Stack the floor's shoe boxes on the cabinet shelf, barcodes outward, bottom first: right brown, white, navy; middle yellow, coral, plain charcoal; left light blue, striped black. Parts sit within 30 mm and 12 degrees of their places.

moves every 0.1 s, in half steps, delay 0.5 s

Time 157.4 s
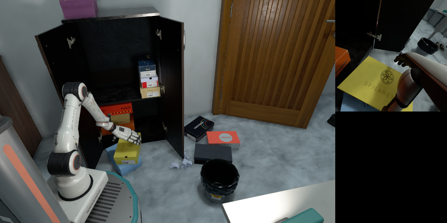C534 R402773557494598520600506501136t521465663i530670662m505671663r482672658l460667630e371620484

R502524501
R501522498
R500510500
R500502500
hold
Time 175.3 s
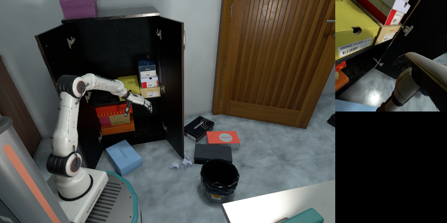C534 R431716571495600502589504545136t521472669i530659671m506661671r482658667l461655640e381601462

R509586455492470500500
R505584454493468502500
R500584452493468504500
R496578449493470504500
R492570456497472503500
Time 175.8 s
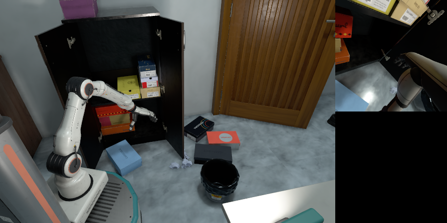C534 R436740562498599489572509569136t521466664i530667665m506667666r482667661l460664633e388606467

R485532495508472502500
R475498534518472503500
R470478552522474504500
R467484542520476504500
R474512505511478503500
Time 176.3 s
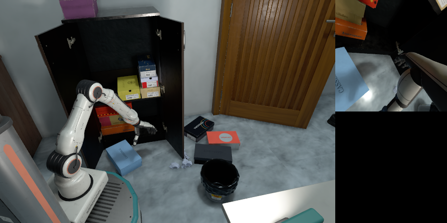C534 R437764549501598481548516586136t521466664i530667665m506667666r482667661l460664633e396613472

R484544464503480505500
R486560442498480506500
R482560436496480505500
R478558435498480506500
R476556434498480506500
